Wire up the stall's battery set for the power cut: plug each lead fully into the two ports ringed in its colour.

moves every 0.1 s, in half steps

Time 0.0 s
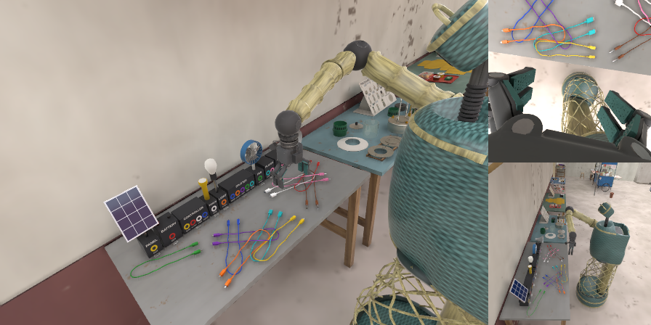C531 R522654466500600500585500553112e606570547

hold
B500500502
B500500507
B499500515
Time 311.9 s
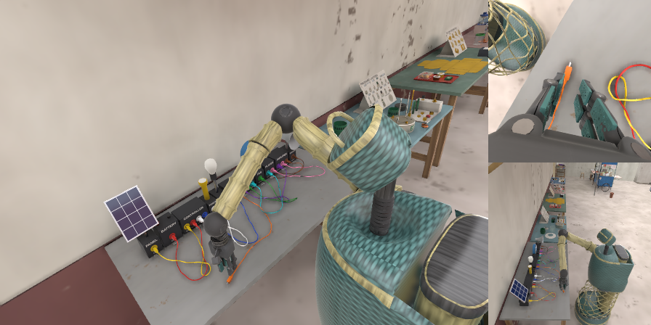C531 R449724430500600500413500549030e525609503

R511530497500498500500
R510536496
R506538497500498500500e489520503
R504534499e489522503
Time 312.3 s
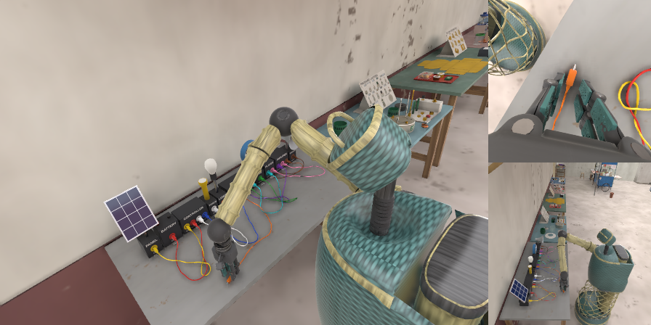C531 R451733430500600500412500548030e523612503

R503528500e490516501
R500514500e494508500
hold
hold
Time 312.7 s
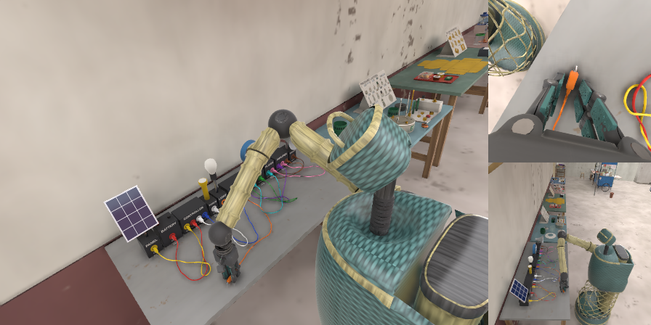C531 R451736430500600500412500548030e521614503

R500500500500500500470
hold
hold
hold
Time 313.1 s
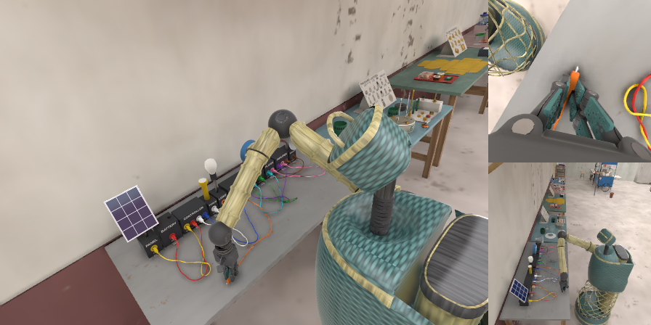C531 R451736430500600500412500548012e521614503

R501496499
R501486499
R500476500
R500464500
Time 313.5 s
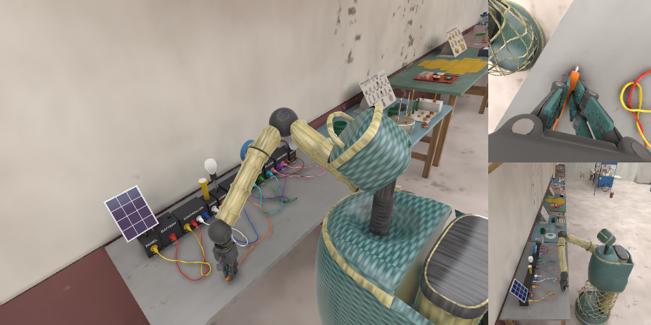C531 R451732430500600500412500548012e522612503

R500462500e516480501
R499476499e509492503
Re503500503
hold
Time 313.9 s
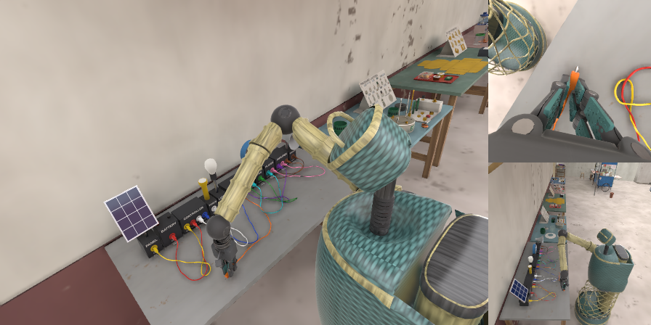C531 R451728430500600500412500548012e524610503

hold
R501482510500504500500
R503464523501512501500
R506442540500524500500e547466515
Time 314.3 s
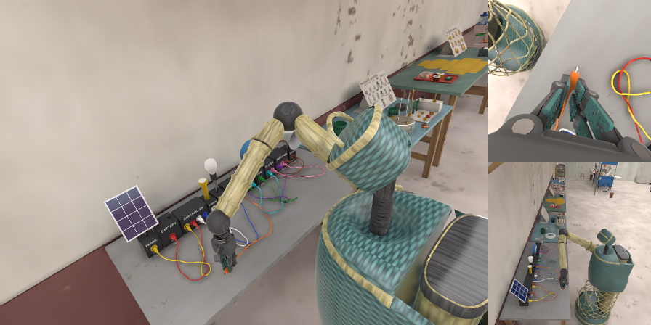C531 R451724432500600500414500552012e527607504

R507424552500534500500e560462519
R507420566500544500500e568456519
R509426573500550500500e569456515
R509440582501554499500e565462514
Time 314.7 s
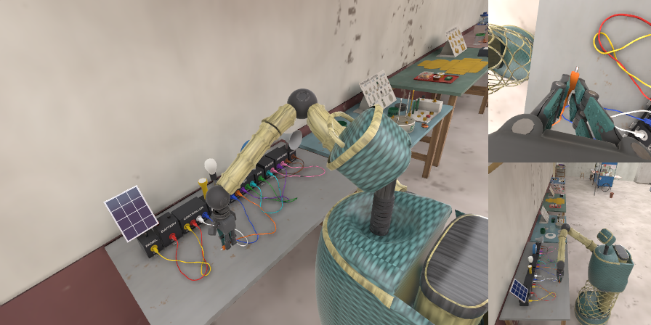C531 R453706448500600500439500579012e542598508

R509452590501558499500e561468512
R509470593500562500500e555476512
R512484596500564500500e551482511
R512498602503566500500e544488512
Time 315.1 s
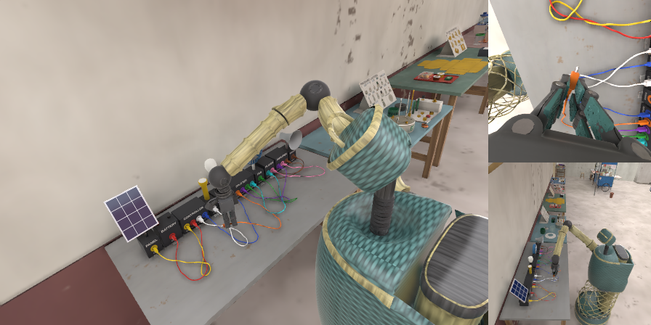C531 R455700470500600499483501599012e555593512

R511510609503570500500e537492511
R511526609500572500500e528498511
R512536607501572501500e520504511
R509550602503568500500e509512511
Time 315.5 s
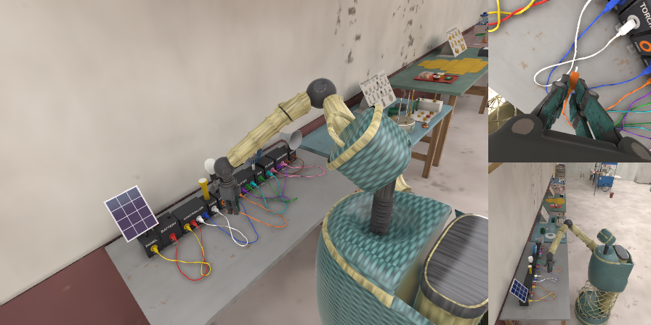C531 R458707494500600499537501593012e562592515

R505562598503564500500e496520513
R492566596503556500500e483528514
R481564593501548501500e473536513
R468556586501536501500e468544513
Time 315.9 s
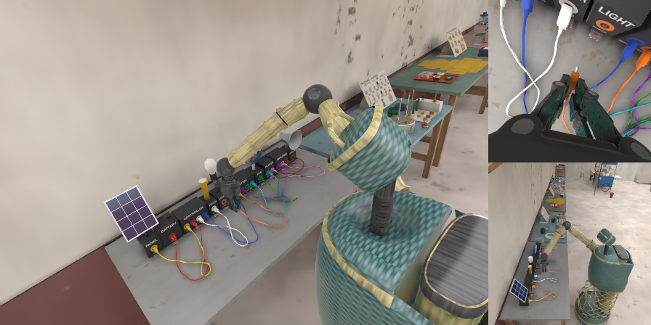C531 R455721515500600499571500570012e559599518

R462548578501524501500e462546513
R468534555503512500500e469536509
R478520534
R489508514501498501500
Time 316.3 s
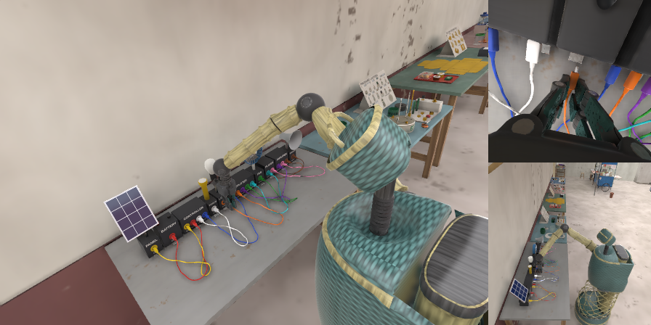C531 R450727526501600500577500564012e553608521

hold
hold
hold
hold
hold
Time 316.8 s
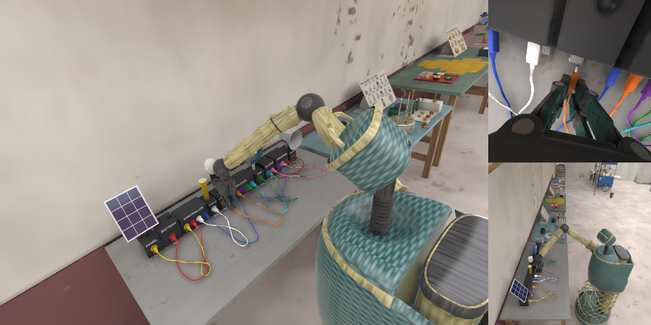C531 R449727526500600500576500565012e553608521

R497500500
R494500503
R492500506
R492500509
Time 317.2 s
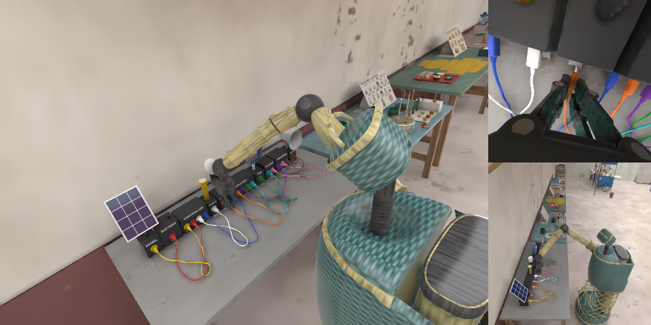C531 R448728527500600500576500565012e552609521

R493500507
R493500507
R493498507
R493498507
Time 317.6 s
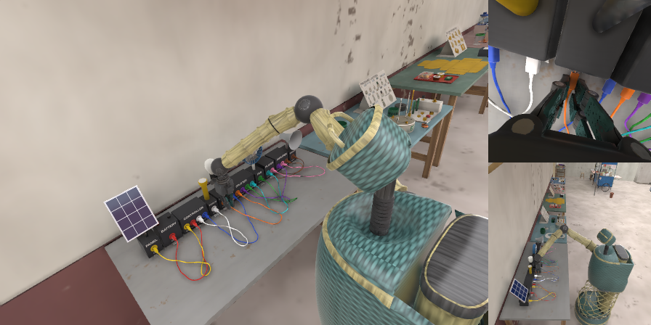C531 R447728529500600500576500565012e551610521

R493498507
R493498507
R490498510
R489498511
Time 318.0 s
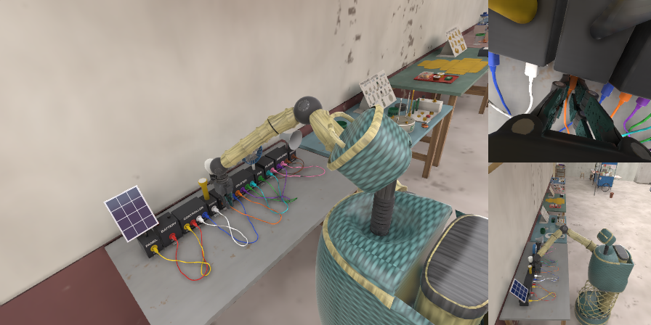C531 R446728530501600499576500565012e550611521

R487498513
R487498513
R487498513
R485498516
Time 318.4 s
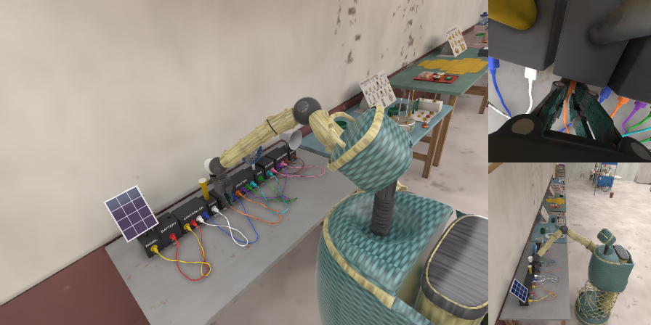C531 R445728531502600499576499565012e549612521

R483500520
R499502501501500501500
hold
hold
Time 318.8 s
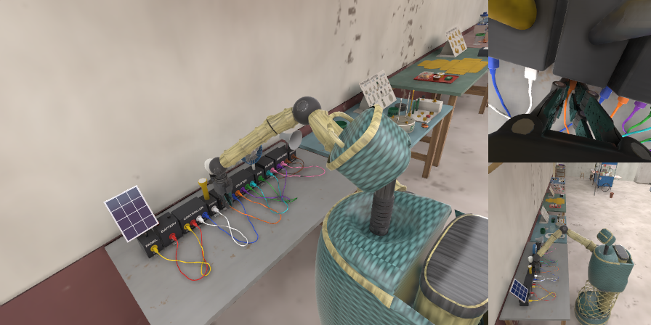C531 R445728531501600499576499565012e549611520

R496500501
hold
hold
R497498500501500504500
R499498499
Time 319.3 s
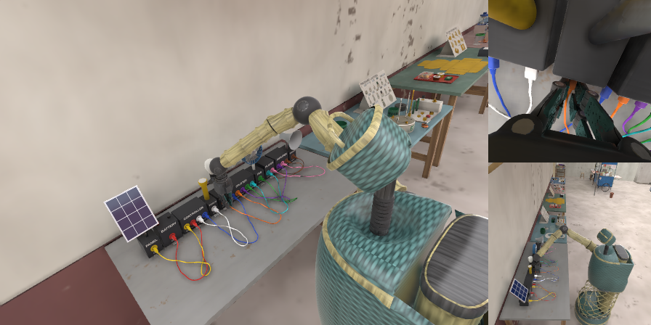C531 R445728531501600500576500565012e549611520

R497498500501500501500
hold
hold
R500500500500500500500
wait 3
R499500499500500500512
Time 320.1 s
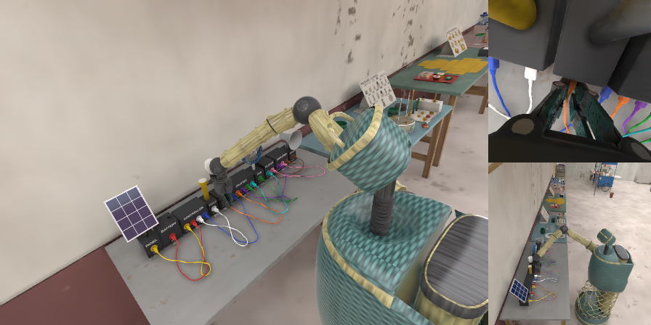C531 R445728531501600500576500564012e549610520

hold
hold
hold
R503492497
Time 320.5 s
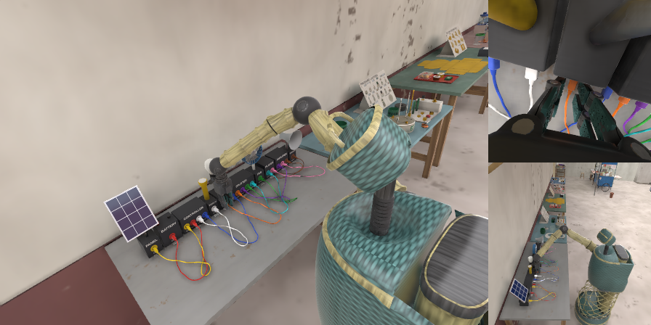C531 R445728531501600500576500564024e549611520

R506476494501500501500
R511462486501500501536
R522454469
R532456450e535456490
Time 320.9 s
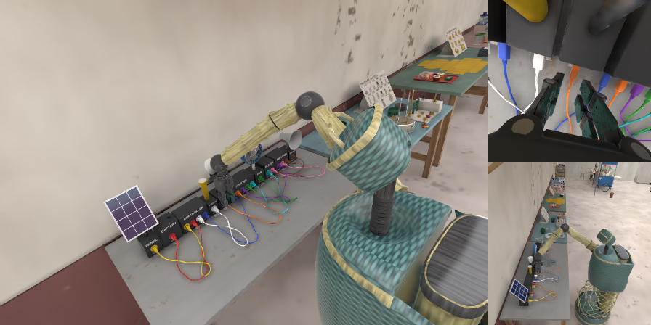C531 R448721527500600500576500564042e552604518

R543458430e541450487
R552460416e541444479
R555460408e541442473
R556462406e541444473
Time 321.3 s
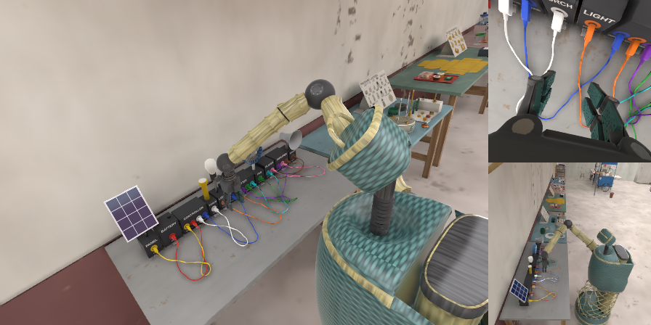C531 R457713512500600501576500564060e562592514

R555466411e538448473
R548472423e530456476
R534478443e521470481
R520486466
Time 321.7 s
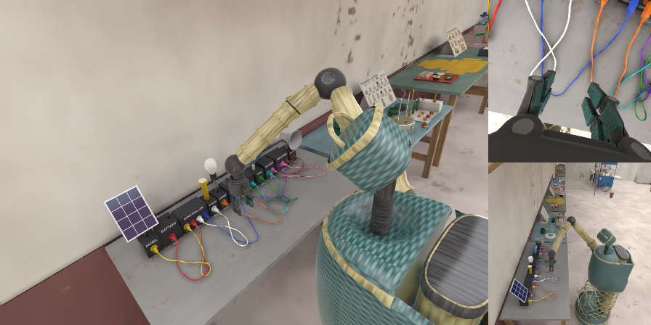C531 R469705493500600501576500564060e569582508

R510496484
hold
hold
R518498513500500500464
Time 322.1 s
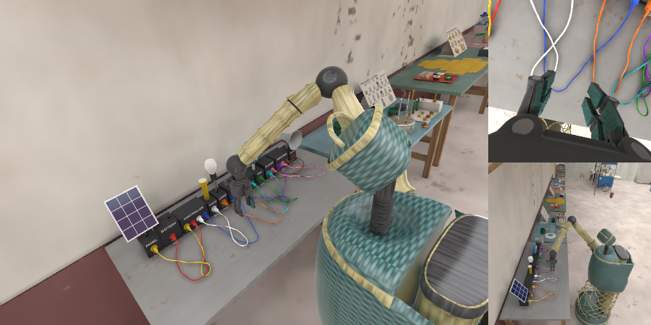C531 R470705491500600500576500564060e569581508

R541496529
R570492549e575502524
R589490563500500497500e599506528
R602488573e610506522
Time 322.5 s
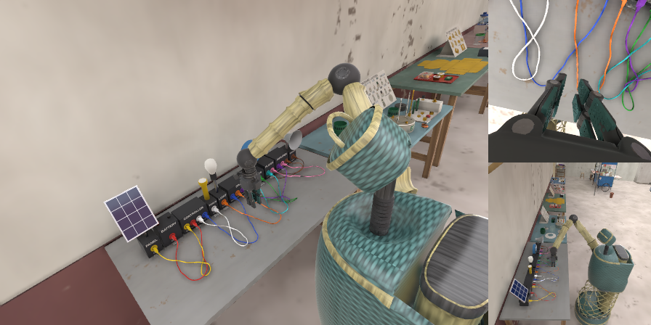C531 R484703502500600500576500564024e585581512

R606488574503500497500e613506516
R606488574504500496500e613508511
R607490577503500494500e608512508
R597496584503500494500e595518507
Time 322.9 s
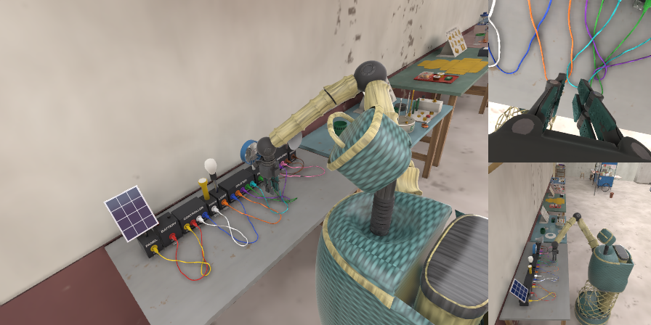C531 R507701518502600502576497565024e610583515

R585502596504500493500e579524508
R563514607504500493500e551530514
R546524619506500494500e526532520
R533530623e507534524
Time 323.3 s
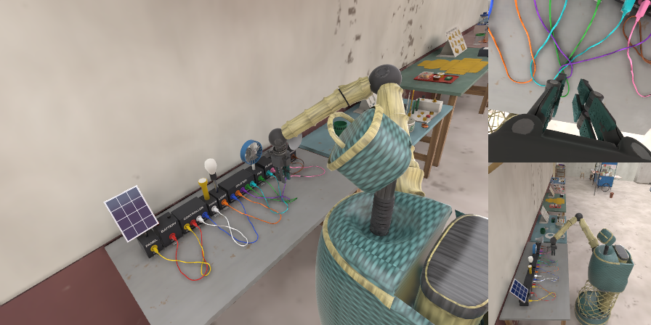C531 R522704541505600504576493564024e624590519

R525532626504500496500e493534527
R523534624506500494500e486536528
R523534627506500494500e483538528
R522532626504500496500e482540527
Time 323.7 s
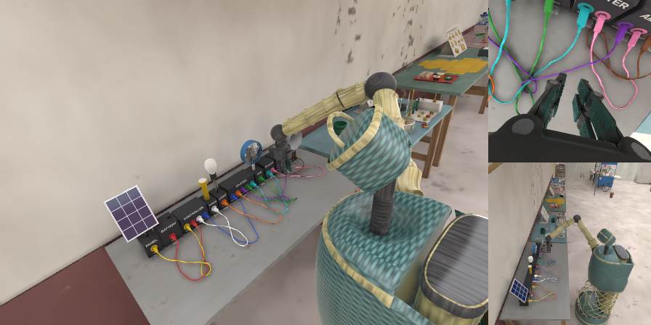C531 R528711569508599506576490564024e622599525

R522532626506500497500e478542528
R523532621506500497500e476542527
R520528613e475540526
R515522585e477532520
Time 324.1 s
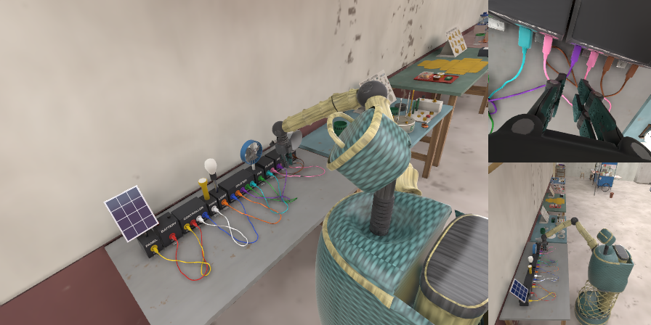C531 R532718592510599507576487564024e617609531

R509514557e485522513
R503504528504498499500e490512507
Re496502501
R497498500
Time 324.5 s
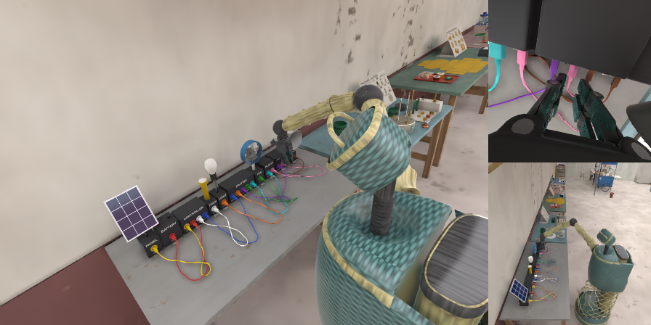C531 R534721603511599509575486564024e615612533

hold
hold
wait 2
R497496497
hold
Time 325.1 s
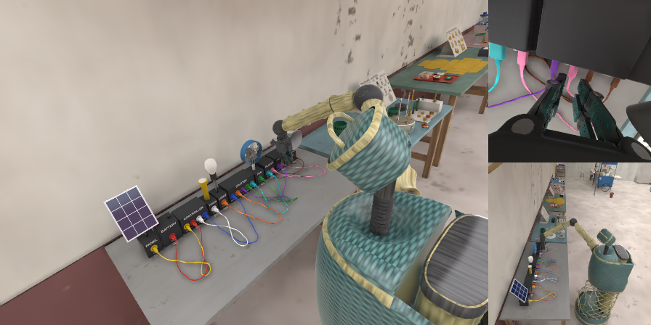C531 R534720603511599509575486564024e615612533

hold
hold
R497508506
R494518509
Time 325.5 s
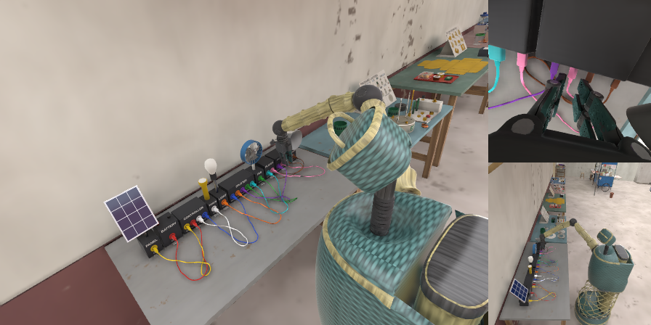C531 R534722604511599509575486564024e615612533

R493524510
R496524510
R500522506
R500518503
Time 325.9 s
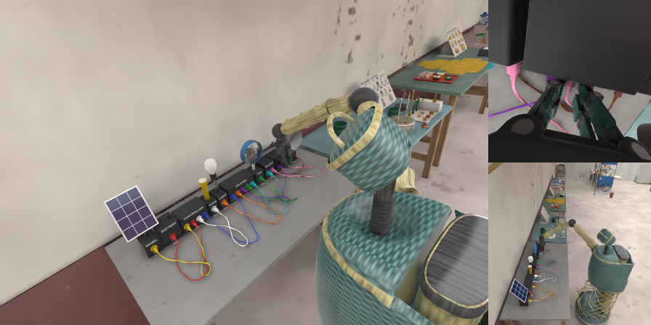C531 R533727606511599509575486564024e612615535

hold
R500502500
R501498499500502500476
hold
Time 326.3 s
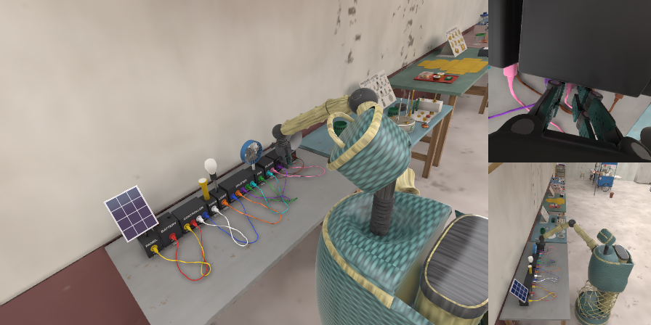C531 R533728606511599509576486564018e611615535

R499500499
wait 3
R499500501
R497500506
R494500509
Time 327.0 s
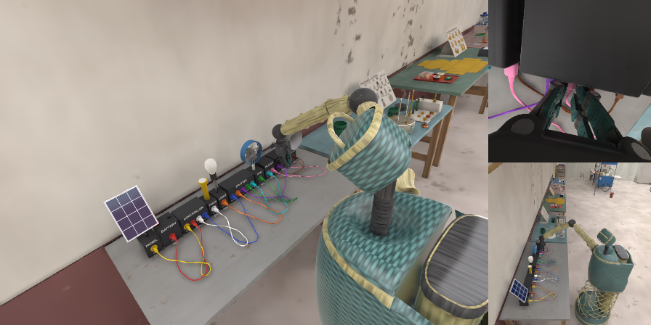C531 R533728606511599508575486564016e611615535

R492500511501500501500
R489500514
R489500517
R486500520
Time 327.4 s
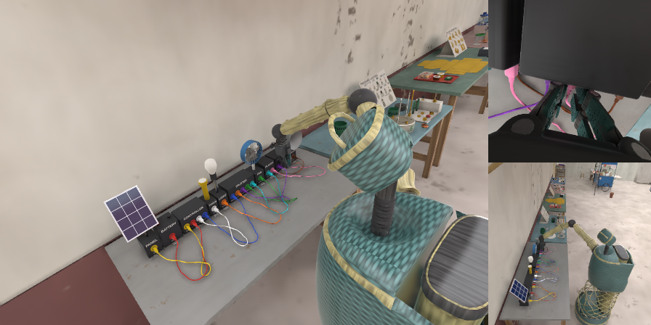C531 R533728606511599507575487564016e610616535

R497504503500500500500
R499502501503500503500
hold
hold
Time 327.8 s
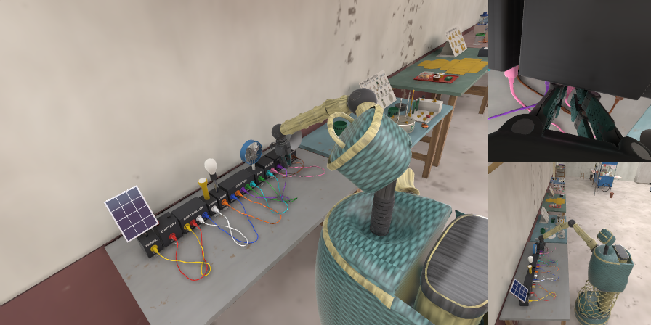C531 R533728606511599508575487564016e610616535

R496500501
R499500501
hold
R499498501503500500500
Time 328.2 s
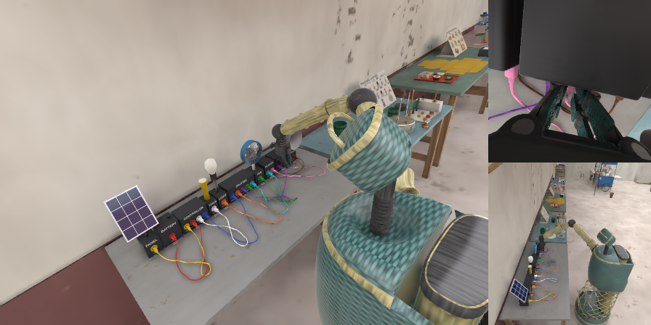C531 R533728606511599508575487564016e610615535

R500498500
hold
R499498501
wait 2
R500498503501500501510
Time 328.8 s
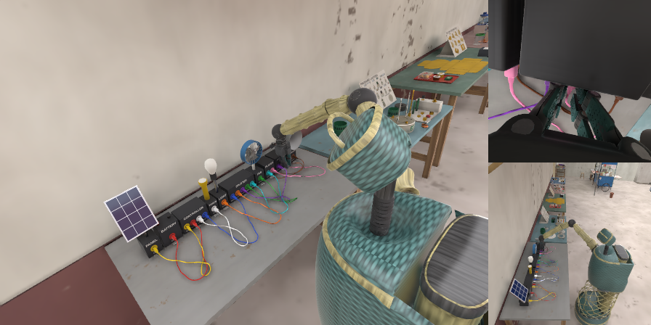C531 R533728606511599508575486564016e610615535

R499498501501500501509
hold
hold
R500494497
